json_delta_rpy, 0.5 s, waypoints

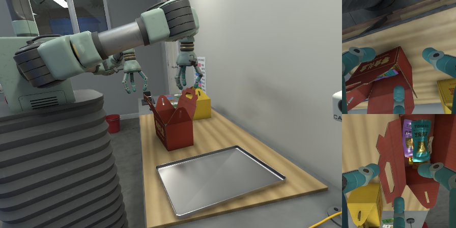R 571 -149 286, 1 11 -99, -61 78 8, 62, tips 0 -39 147, 34 19 146, -34 20 146. L 422 99 265, -1 -13 -99, 21 97 -13, 75, tips 0 45 146, 39 -23 146, -40 -23 146. Base. Camera 38 -814 426, 52 80 -31, 82 -56 -9

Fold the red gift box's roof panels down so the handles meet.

{"right": {"position": {"x": 94.5, "y": -27.1, "z": -19.6}, "rotation": {"roll": 4.8, "pitch": 2.9, "yaw": -35.1}, "thumb": {"thumb_x": 0.0, "thumb_y": -0.5, "thumb_z": -0.1}, "index": {"index_x": -0.1, "index_y": 0.0, "index_z": 0.1}, "middle": {"middle_x": 0.3, "middle_y": -0.1, "middle_z": 0.0}}, "left": {"position": {"x": -79.4, "y": -96.8, "z": -55.6}, "rotation": {"roll": -4.1, "pitch": -0.2, "yaw": 5.0}, "thumb": {"thumb_x": 0.0, "thumb_y": -0.6, "thumb_z": -0.2}, "index": {"index_x": 0.6, "index_y": -0.1, "index_z": 0.1}, "middle": {"middle_x": -0.6, "middle_y": -0.1, "middle_z": 0.1}}, "base": {"forward": -0.1, "left": 0.0, "turn_left": 0.0}}
